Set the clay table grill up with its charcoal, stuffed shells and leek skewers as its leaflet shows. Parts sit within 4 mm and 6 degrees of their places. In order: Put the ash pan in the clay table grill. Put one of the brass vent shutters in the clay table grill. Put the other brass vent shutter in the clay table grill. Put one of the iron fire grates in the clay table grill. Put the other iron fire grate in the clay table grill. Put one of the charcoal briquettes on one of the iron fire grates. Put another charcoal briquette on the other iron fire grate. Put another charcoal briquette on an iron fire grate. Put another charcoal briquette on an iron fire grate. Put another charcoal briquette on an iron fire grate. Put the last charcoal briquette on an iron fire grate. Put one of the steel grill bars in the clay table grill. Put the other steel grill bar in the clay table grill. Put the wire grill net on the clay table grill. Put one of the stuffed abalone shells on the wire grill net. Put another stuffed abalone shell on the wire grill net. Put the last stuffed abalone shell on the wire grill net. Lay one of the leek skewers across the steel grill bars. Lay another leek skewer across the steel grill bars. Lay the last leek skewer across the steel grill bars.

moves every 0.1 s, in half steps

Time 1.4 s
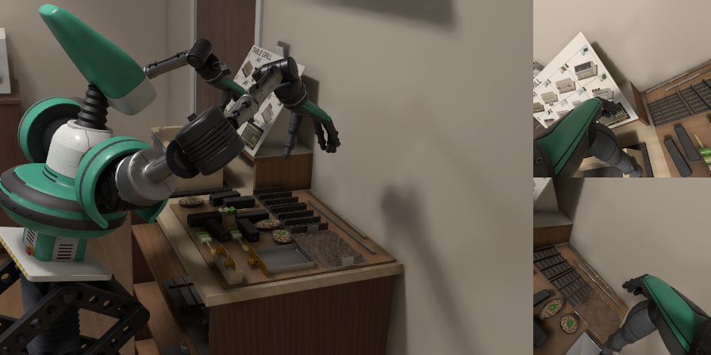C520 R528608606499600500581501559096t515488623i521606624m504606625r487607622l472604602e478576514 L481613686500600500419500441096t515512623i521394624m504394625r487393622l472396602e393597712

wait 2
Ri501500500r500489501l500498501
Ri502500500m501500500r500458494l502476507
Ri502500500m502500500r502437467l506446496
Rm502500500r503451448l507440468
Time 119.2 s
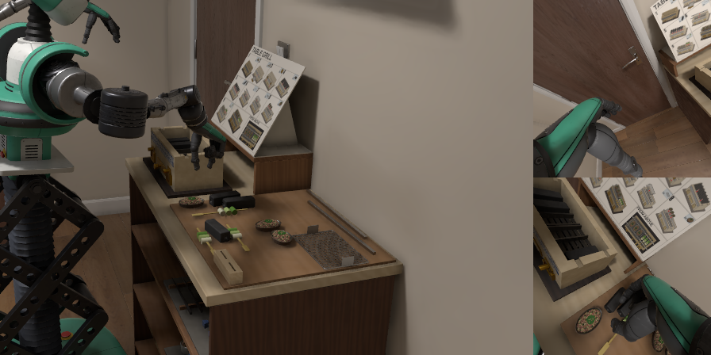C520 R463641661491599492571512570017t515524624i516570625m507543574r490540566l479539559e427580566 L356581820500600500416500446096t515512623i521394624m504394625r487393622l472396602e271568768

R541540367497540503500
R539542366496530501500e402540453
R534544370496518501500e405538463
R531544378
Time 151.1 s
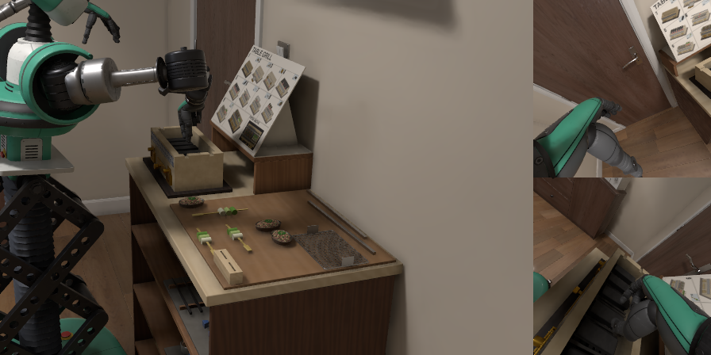C520 R443638725503600498462503593017t515524624i515570625m506544570r490541563l478540557e455567624 L356581821500600500416500446096t515512623i521394624m504394625r487393622l472396602e271568768

Rr500500502l500500502
Rm500500502
Rm500500502r500499501
Rt500496501i500505501
Rt500485502i500517502
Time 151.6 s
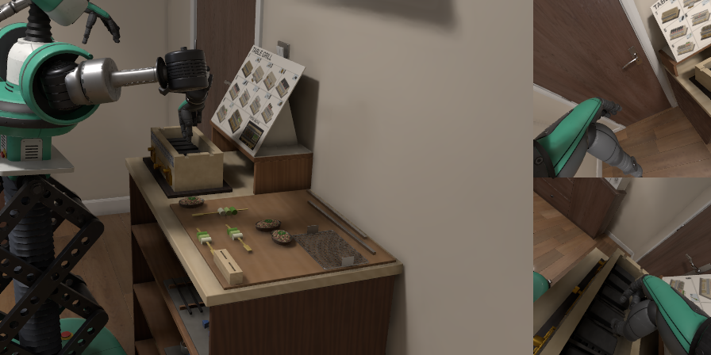C520 R443638725503600498462503593018t515523624i515571626m506543573r490540566l478540559e455567624 L356581820500600500416500446096t515512623i521394624m504394625r487393622l472396602e271568768

Rt500473501i500528500
Rt500470498i500527497
Rt500478497i500518497
hold
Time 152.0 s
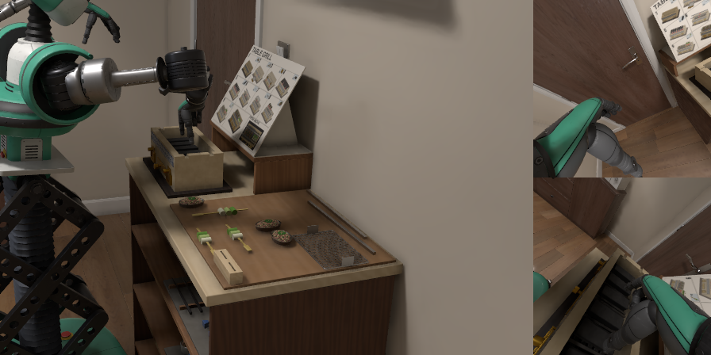C520 R443638725503600498462503593069t515490624i515605624m506543574r490540566l478540559e455567624 L356581820500600500416500446096t515512623i521394624m504394625r487393622l472396602e271568768

hold
hold
R504488490t500502501i500497501
R513474478t500508501i500492501
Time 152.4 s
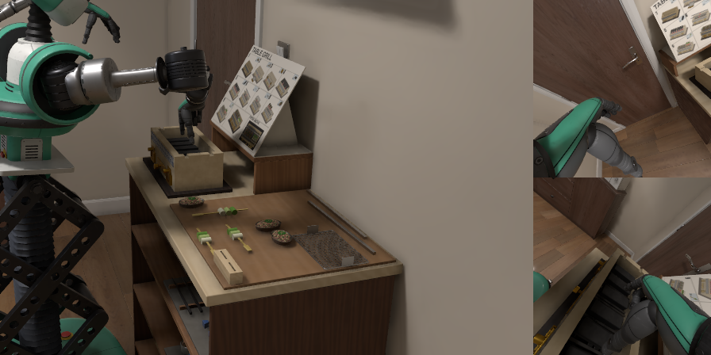C520 R443637724503600498462503593069t515489623i515602625m506543574r490540566l478540559e455567623 L356581821500600500416500446096t515512623i521394624m504394625r487393622l472396602e271568768

R528460452t500511501i500488501
R546460426t500513501i500491500
R563472404i500495498e485508405
R574490395i500493490e480514407
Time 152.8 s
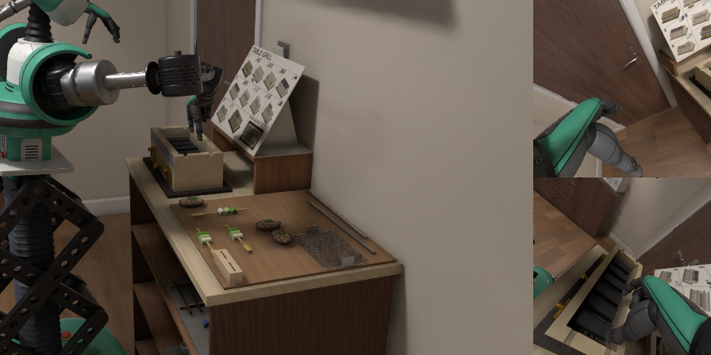C520 R453630709503600499463502593048t515503625i515589625m506544574r490540566l478540559e453567609 L356581820500600500416500446096t515512623i521394624m504394625r487393622l472396602e271568768

R582506394t500501497i501489483e477520416
R585514395498502501500t500505493i501490484e477524425
R588522398499508503500t501511485i502491491e474524435 Le500498500
R590524402501516502500t501511484i502490498e475526443
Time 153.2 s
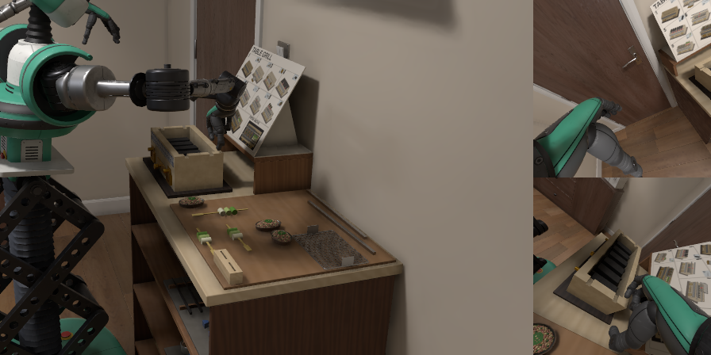C520 R470633689502600499466502594031t516513614i517574608m506544574r490540566l478540559e449572593 L356581821500600500416500446096t515512623i521394624m504394625r487393622l472396602e271569768

R593524404501530502500t501510489i502489500e472516447
R593534404500542500500t501510495i500495500e472518451
R598530411502552499500t501510499i500496500
R599532415502556499500t500505500i500499500
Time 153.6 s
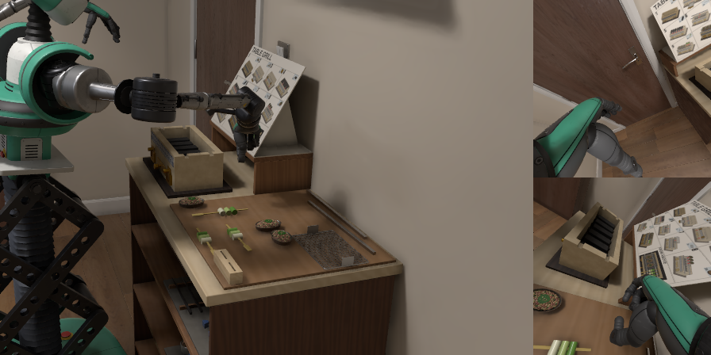C520 R489639671501600500495500600015t517525607i517566608m506543574r490540566l478540559e443575583 L356580820500600500416500446096t515512623i521394624m504394625r487393622l472396602e271568768

R600536417503556501500t499498499i500496498m500500499r500500499
R604536420503556501500t500498500i500499500m500500501r500500501
R605536423502556499500t501503500m500500501r500500501
R607536429501558497500t501504500e507504508
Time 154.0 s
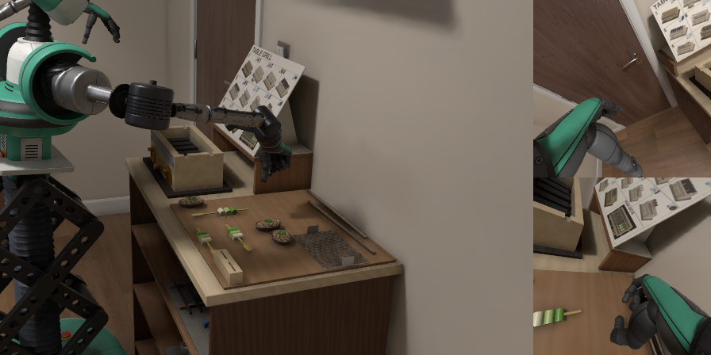C520 R510647655500600501533499594013t517525607i518565608m506543574r490540566l478540559e441578580 L356581820500600500416500446096t515512623i521394624m504394625r487393622l472396602e271568768

R610538435501558497500t500505500e515500520
R614538439501558497500t500502499i500497499r500500499e524506533
R616538445503556497500t500504498i501495498m500500497r500500497l501500498e535510549
R618540451503556497500t500500499i500499500m499500500r500501500l501499500
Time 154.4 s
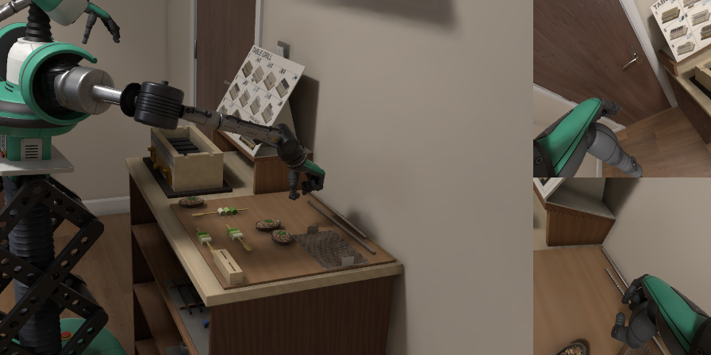C520 R529653644501600502563498578008t517529606i518562607m506543574r490540565l478540559e445579586 L356581820500600500416500446096t515512623i521394624m504394625r487393622l472396602e271568768

R619536463501556497500t500500501i499502501m500500501r500500501
R614530478501552497500i499503501
R589520492500540496500l500500501
R561512501500526496500
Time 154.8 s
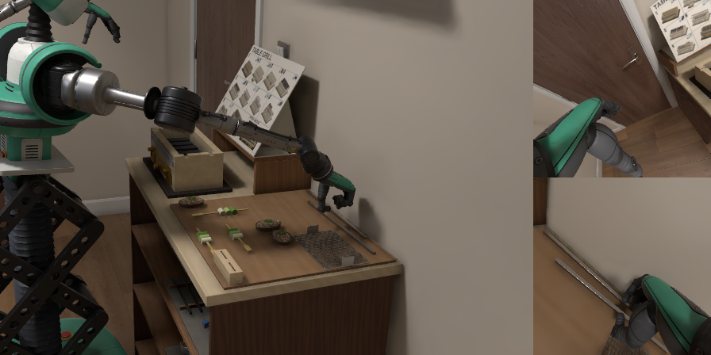C520 R551660638502600503585497552009t517529607i518564608m506543574r490540566l479539559e453586603 L356581820500600500416500446096t515512623i521394624m504394625r487393622l472396602e271568768

R532504504499514496500
hold
hold
hold
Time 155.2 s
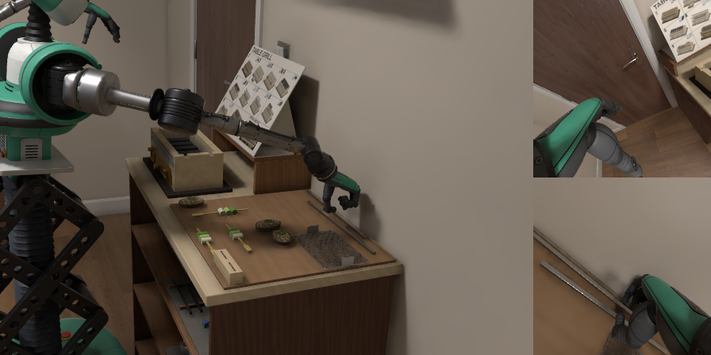C520 R555660639504600502588496546009t517529607i518565608m506543574r490540566l479539560e454588609 L356581820500600500416500446096t515512623i521394624m504394625r487393622l472396602e271568768

hold
hold
R501516502
R500532500502500499500
R500546500
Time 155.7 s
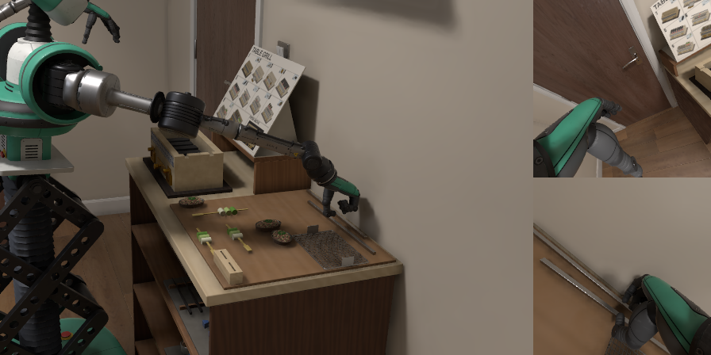C520 R555665639504600503588495546009t517529607i518565608m506543574r490540566l479539560e454591611 L356581821500600500416500446096t515512623i521394624m504394625r487393622l472396602e271568768

R500546500
R496536500
R492522497
R491508493500500500500
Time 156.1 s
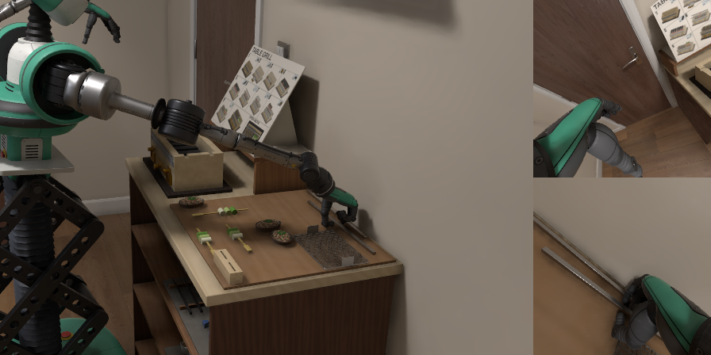C520 R554671639504600503588495546009t517529607i518565608m506543574r490540566l479539560e453596614 L356581821500600500416500446096t515512623i521394624m504394625r487393622l472396602e271568768

R484504493
R484500491
R484502493
R495502498
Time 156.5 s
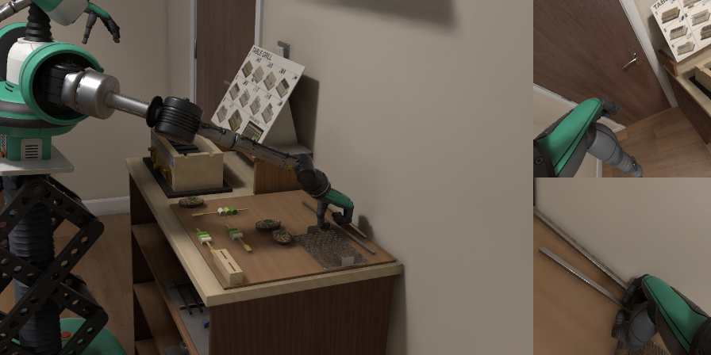C520 R551671637504600503588495546010t517529607i517565608m506543574r490540566l479539560e453593607 L356581820500600500416500446096t515512623i521394624m504394625r487393622l472396602e271568768

R503502503
R506506504
R505508502
hold
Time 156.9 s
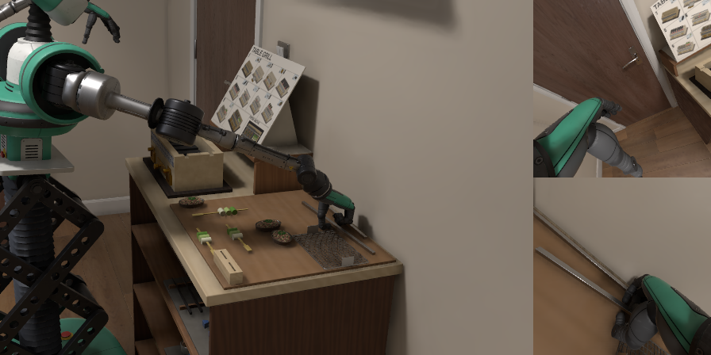C520 R552672638504600503588495546009t517529606i517565608m506543574r490540566l479539560e453595610 L356581821500600500416500446096t515512623i521394624m504394625r487393622l472396602e271568768

hold
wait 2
R501500502
R503498501500498500500
R507496501500494500500
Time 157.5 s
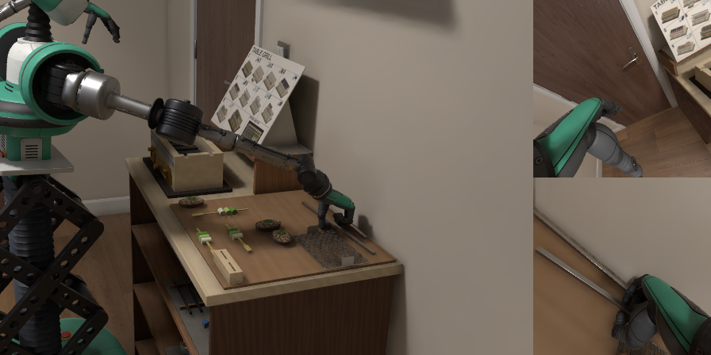C520 R552672638504600503588495547009t517529606i517565608m506543574r490540566l479539560e453595610 L356581820500600500416500446096t515512623i521394624m504394625r487393622l472396602e271568768

R508500503500490500500
R505504502500492500500
R501508502
hold
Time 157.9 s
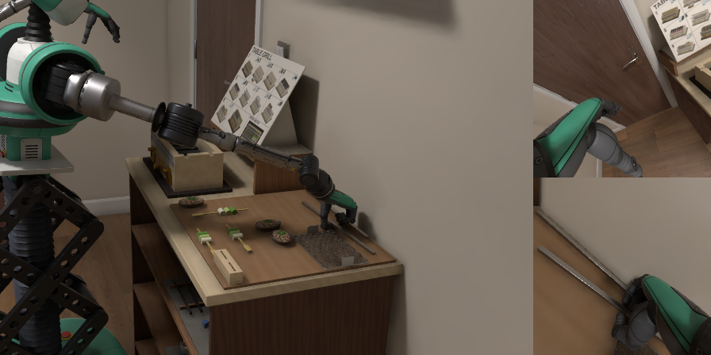C520 R553672638504600504586495551009t517529606i518564607m506543574r490540566l479539560e453599617 L356581821500600500416500446096t515512623i521394624m504394625r487393622l472396602e271568768

hold
hold
Rt500503500i500498500
Rt500505500i500496500
Ri500496500
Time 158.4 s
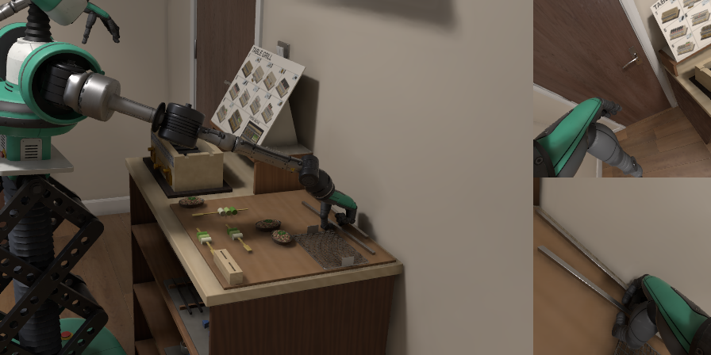C520 R553672638504600504586495551007t517531606i518563607m506543574r490540566l479539560e453599618 L356581820500600500416500446096t515512623i521394624m504394625r487393622l472396602e271568768

Ri500495500
Ri501495500
Rt501501501i501495500
Rt500502500i500495500
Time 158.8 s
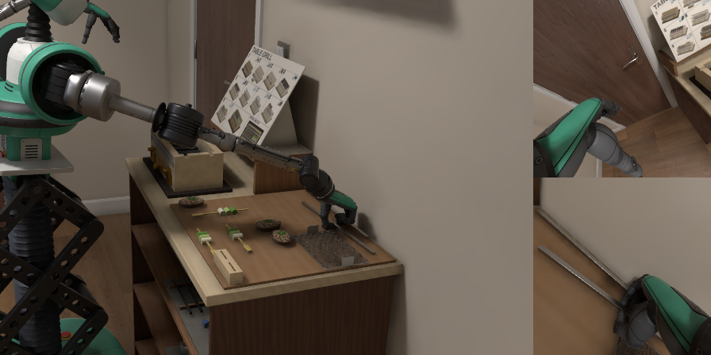C520 R553672638503600503586495551001t517534606i519557608m506543574r490540566l479539560e453599618 L356581820500600500416500446096t515512623i521394624m504394625r487393622l472396602e271568768

R500504500t501499500i499500500
Rt501506497i501494496m500500498r500500498l500501499
Rt502514492i503487491m500500497r500500497l501500497
Rt503519489i504483488m500500497r500500497l501500497
Rm500500497r500500497l501500497
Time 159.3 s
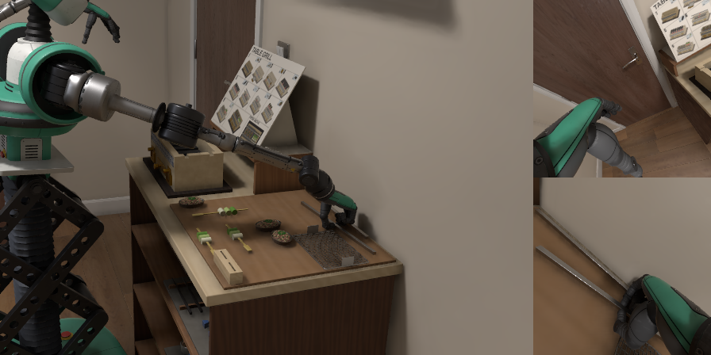C520 R553673638503600503586495551000t518536605i519555607m507543572r490540564l479539557e453599618 L356581820500600500416500446096t515512623i521394624m504394625r487393622l472396602e271568768

Rt503519489i504482488m500500497r500500497l500500497
Rt502518490i504482489m500500497r500500497
Rm500500497r500500497l500500498
hold
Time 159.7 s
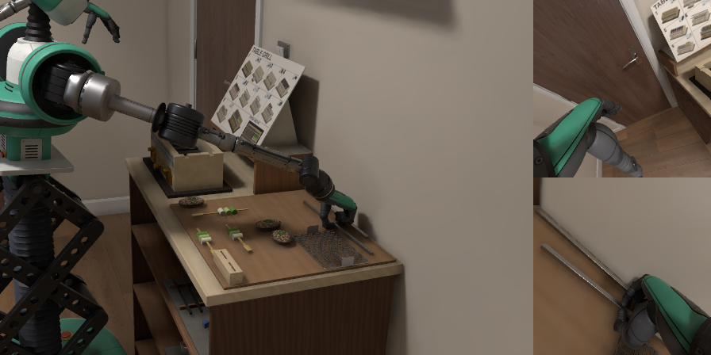C520 R553673638504600504586495551000t518537605i519554607m507544568r490540560l479539554e453599618 L356581820500600500416500446096t515512623i521394624m504394625r487393622l472396602e271568768

R500498500m500500497r500501497l500501498
R500492500
R496478501i504482487m500500497l500501498
R484462504500498500500m500501498r499501499l500501499
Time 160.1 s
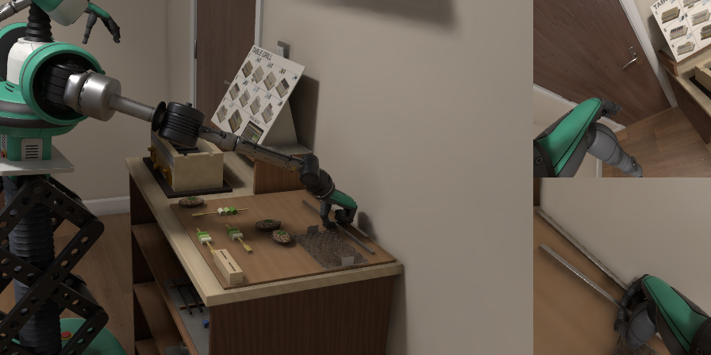C520 R553671639503600503586496551000t518537605i519554608m507544565r491541557l479540552e453597614 L356581821500600500416500446096t515512623i521394624m504394625r487393622l472396602e271568768

R474448504
R454442508501498497500
R437440510503498497500m500501499r500502499l500501499
R420442515503496497500
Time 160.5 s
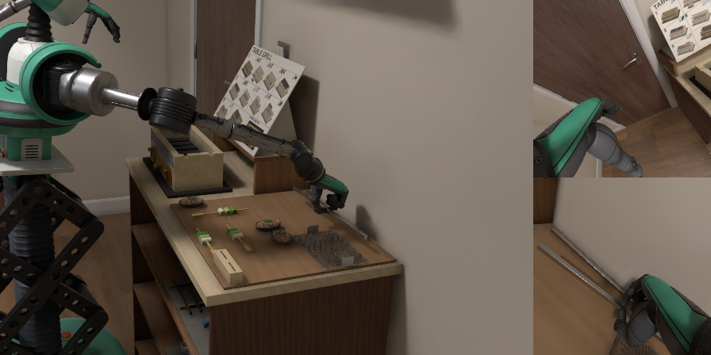C520 R545661640505600503585494552000t518537605i519554608m507545563r490542556l478541551e450584595 L356581820500600500416500446096t515512623i521394624m504394625r487393622l472396602e271568768

R403440522504492494500
R389438529505490491500
R382438539507488491500
R383442547507486491500
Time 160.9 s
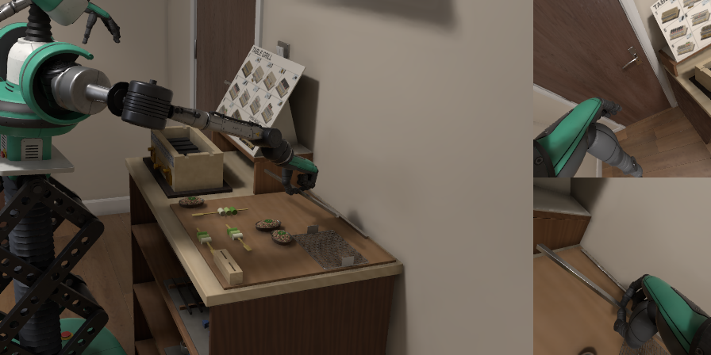C520 R525649645511599507581487556000t518537605i519554608m507545563r490543556l478542551e438578576 L356581820500600500416500446096t515512623i521394624m504394625r487393622l472396602e271568768

R388450560507486491500
R395456572507486491500
R403462586505490491500
R411468596505492491500
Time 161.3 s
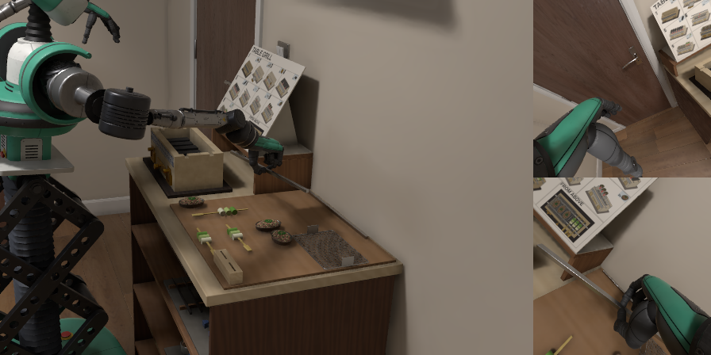C520 R504640658518598513575478562000t518537605i519554608m507545563r490543556l478542551e430580569 L356580820500600500416500446096t515512623i521394624m504394625r487393622l472396602e271568768

R419474604507496491500
R423478609508502493500
R427482613508506493500
R430486614507510491500e567476576
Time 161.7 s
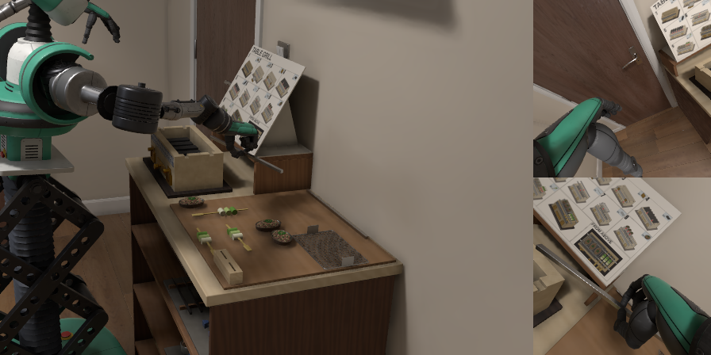C520 R489636680524596517574471561000t518537605i519554608m507545563r490543556l478542551e437578575 L356580820500600500416500446096t515512623i521394624m504394625r487393622l472396602e271568768

R430492616507512491500e573480600
R430492616506516489500e573484624
R427496618507518491500e567498639
R425500614506518489500e554504657
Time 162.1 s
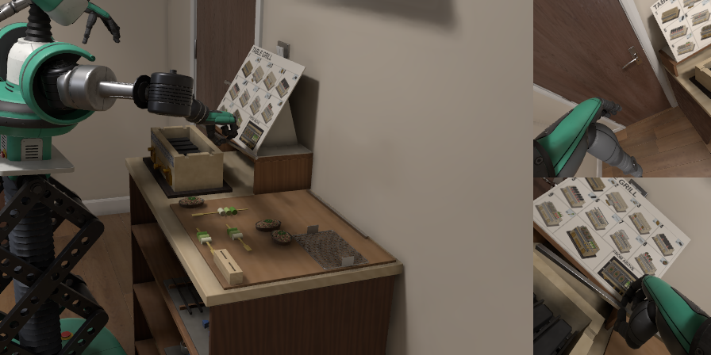C520 R475635703532593519577463552000t518537605i519554608m507545563r490543556l478542551e451575599 L356581820500600500416500446096t515512623i521394624m504394625r487393622l472396602e271568768

R424504612504518490500e538510666
R421508609504516490500e519520667
R422508607503512492500e500522657
R428512596502508495500e488520636
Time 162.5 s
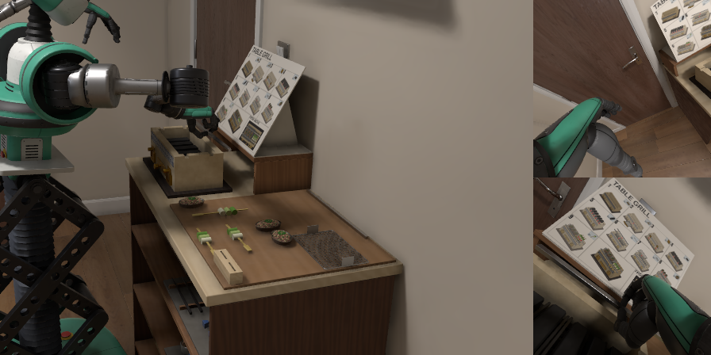C520 R462636722540590518579456542000t518537605i519554608m507545563r490543556l478542551e456579631 L356581821500600500416500446096t515512623i521394624m504394625r487393622l472396602e271568768

R445512572501504497500
R464508545
R484502519
R495500504
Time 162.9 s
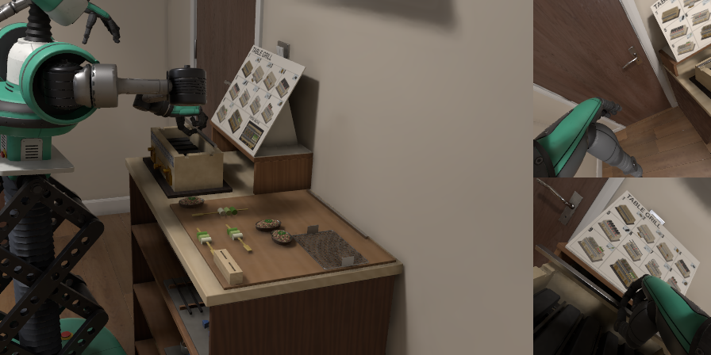C520 R452638735542589517580455540000t518537605i519554608m507545563r490543556l478542551e453582646 L356581821500600500416500446096t515512623i521394624m504394625r487393622l472396602e271568768

hold
hold
R500500500
R499508498500504500500
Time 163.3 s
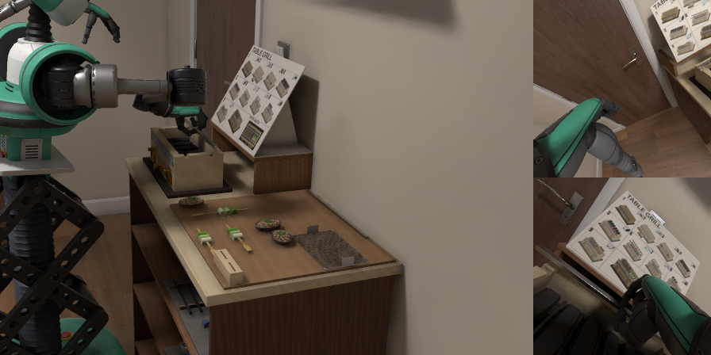C520 R452638736542589518580455540000t518537605i519554608m507545563r490543556l478542551e453582646 L356581821500600500416500446096t515512623i521394624m504394625r487393622l472396602e271568768

R499516496501506497500
R499522496
R499522498
R497516499i504482486
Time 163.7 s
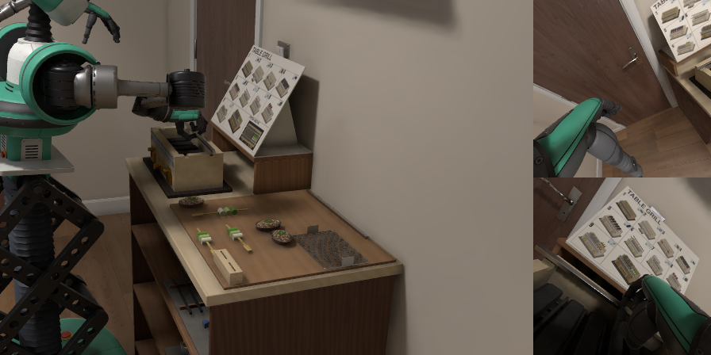C520 R452642735543589517580454538000t518537605i519554608m507545563r490543556l478542551e453584647 L356581821500600500416500446096t515512623i521394624m504394625r487393622l472396602e271568768

R496510500498500501500
R495506498499500503500
R495504498499500503500
R497502499498500505500
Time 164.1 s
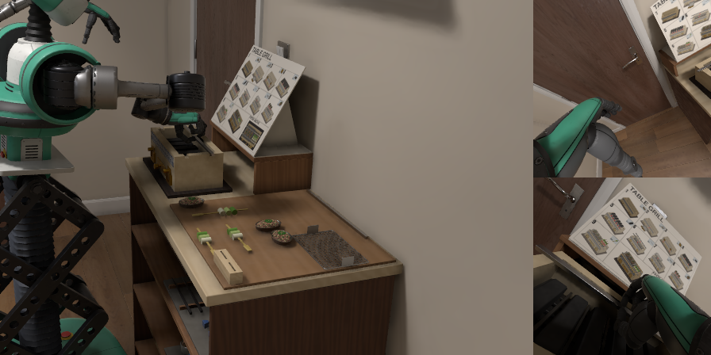C520 R451644735542589516581455538000t518537605i519554608m507545563r490543556l478542551e452586647 L356581821500600500416500446096t515512623i521394624m504394625r487393622l472396602e271568768

R500502500
hold
hold
hold
Rt501509495i502490493
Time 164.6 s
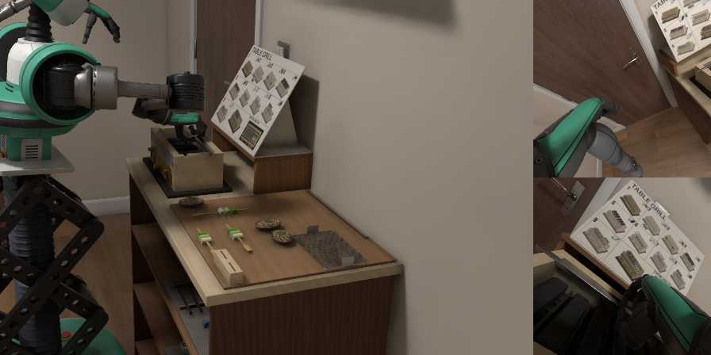C520 R451645735541590515582457538000t518537605i519554608m507545563r490543556l478542551e452586647 L356581821500600500416500446096t515512623i521394624m504394625r487393622l472396602e271568768

Rt501500500i500499500
Rt500499500i500501500
Rt500499500i500501500
Rt500498500i500502499
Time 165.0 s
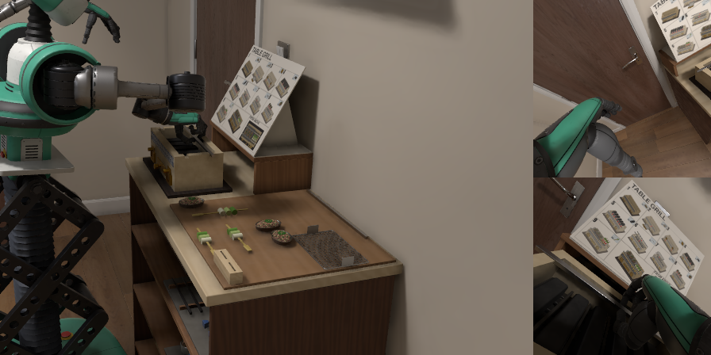C520 R451644735541590515582457538001t518535606i519556609m507545563r490543556l478542551e452586647 L356581821500600500416500446096t515512623i521394624m504394625r487393622l472396602e271568768

Rt500497501i500502499
Rt500496499i499503499
Rt500498499i499504500m500499502r500499502l500499501
Rt499501500m500498506r500498504l500498504
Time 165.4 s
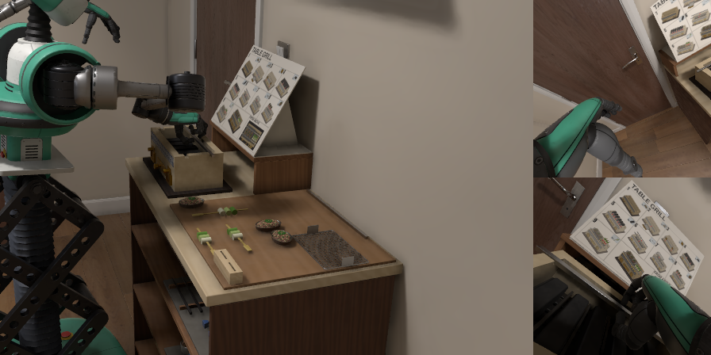C520 R451644735541590515581457538006t518531605i518560608m507545563r490543556l478542551e452586647 L356581821500600500416500446096t515512623i521394624m504394625r487393622l472396602e271568768

Rt500502501m500498507r500499503l501497504
R500498500t500501501m500499507r500499506l501499505
R500494500m500500505e499492503
R500484500m500501504r500499505l500500502e502484499
